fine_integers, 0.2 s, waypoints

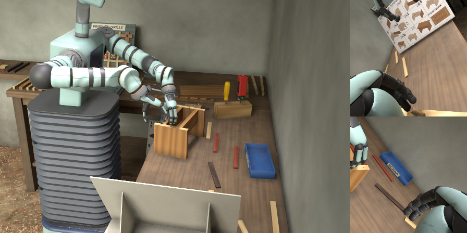R 465 -407 250, 1 1 -100, 99 17 1, 44, tips 13 11 104, 17 67 106, 4 68 105. L 500 -229 169, 3 -7 -100, -50 86 -7, 18, tips 13 -25 104, 18 -56 105, 3 -55 105. Base. Camera 744 -1772 893, -13 90 -41, 99 15 2
46515,-40739,24996,-20280,-23980,-145,4430,1269,1062,10441,1745,6729,10560,386,6776,10541,50028,-22851,16911,-8130,30178,-1142,1831,1254,-2463,10416,1776,-5637,10477,333,-5470,10525,0,0,0

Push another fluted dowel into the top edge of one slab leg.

46510,-40675,25022,-20350,-23930,-105,4448,1280,1068,10438,1748,6735,10558,389,6782,10536,50000,-22846,17532,-8125,30179,-1141,1804,1257,-2401,10420,1776,-5447,10472,336,-5483,10522,40,-15,8
